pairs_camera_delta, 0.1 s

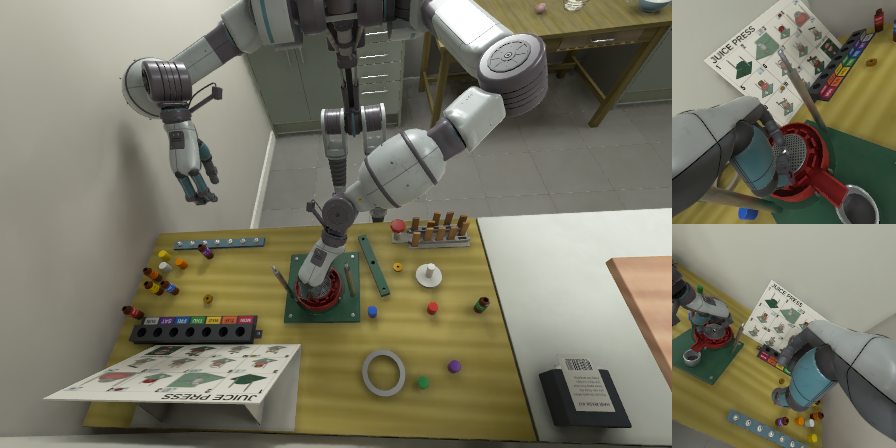R -322 -94 781, 13 56 82, -2 83 -56, 41, tips 21 27 153, 34 89 154, 9 88 155. L -48 175 859, 8 61 79, 53 -69 49, 8, tips 24 -37 133, 26 -77 136, 9 -55 81. Base. Camera 899, -13 -55 -82

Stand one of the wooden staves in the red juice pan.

R: position x=+0 y=+0 z=+0 grip=-1 thumb thumb_x=+0 thumb_y=+0 thumb_z=+0 index index_x=+0 index_y=+0 index_z=+0 middle middle_x=+0 middle_y=+0 middle_z=+0 | L: position x=-3 y=-12 z=-18 rotation rx=+0.0 ry=+0.0 rz=+0.1 grip=-1 thumb thumb_x=+0 thumb_y=-1 thumb_z=+0 index index_x=+0 index_y=+0 index_z=+0 middle middle_x=+0 middle_y=+1 middle_z=+5 | base forward=+0 left=+0 turn_left=+0.0
